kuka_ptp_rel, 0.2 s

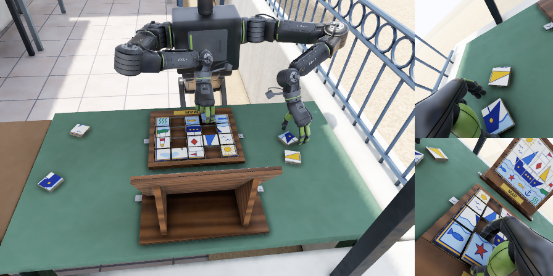R joints 103 17 -105 137 59 -94 121, 330 -68 33, -1 0 -100, 100 1 -1, 51, tips 15 12 124, 24 79 125, 6 79 126, -10 43 56, -22 42 51. L joints 102 64 -113 123 52 -74 94, 462 249 24, -1 -1 -100, -90 -44 1, 79, tips 15 0 124, 24 -94 125, 7 -94 126, -10 -41 66, -22 -39 60. Torso joints 338. Base. Camera 1236 -197 793, -71 10 -70, 11 99 3

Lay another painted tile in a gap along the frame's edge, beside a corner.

R: PTP_REL {A1 -0.57, A2 -0.03, A3 -0.68, A4 -0.20, A5 -0.93, A6 -0.27, A7 0.14}
R: GRIP(36.4)
L: PTP_REL {A1 -0.95, A2 -0.62, A3 -0.23, A4 0.20, A5 -1.05, A6 0.05, A7 1.30}
L: GRIP(78.8)
